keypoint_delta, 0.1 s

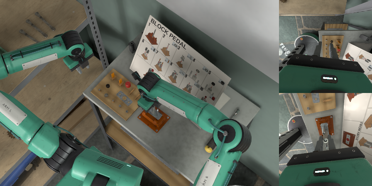R -66 1725 692, 0 100 0, 65 0 76, 18. L -345 1674 847, 1 100 1, 78 -1 63, 27. Base. Camera 1857, -6 91 40, 100 7 0

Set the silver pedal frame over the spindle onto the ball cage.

R500512499512500514489500487 L500500500 B500500500
